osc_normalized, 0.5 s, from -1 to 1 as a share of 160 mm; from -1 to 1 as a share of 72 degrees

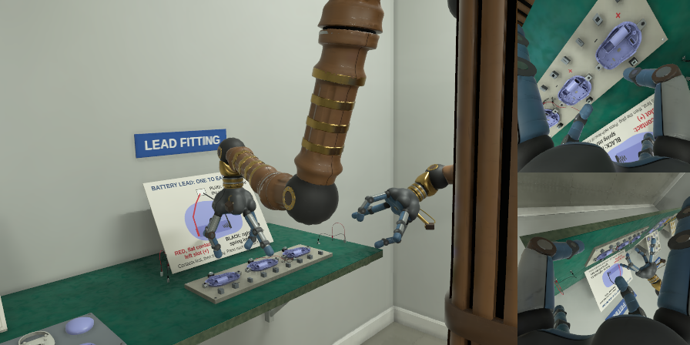R 388 -249 941, 44 71 -54, 29 46 84, 87, tips 0 -60 179, 146 0 158, 0 47 178, -146 0 158. L 593 136 931, -1 2 -100, 0 100 2, 87, tips 0 61 179, 146 0 157, 0 -46 177, -146 0 157. Base. Camera -320 846 1302, 74 -66 -13, -67 -74 -4

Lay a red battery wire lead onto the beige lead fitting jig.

[0.001, 0.002, -0.001, 0.000, -0.002, 0.001, 0.55, 0.000, 0.119, -0.073, 0.000, 0.000, 0.000, 0.000, -0.108, -0.068, 0.000, 0.000, 0.000, 0.055, -0.684, -0.169, -0.001, 0.031, -0.427, 0.55, 0.000, -0.117, -0.067, 0.000, 0.000, 0.000, 0.000, 0.104, -0.065, 0.000, 0.000, 0.000, 0.000, 0.000, 0.000]
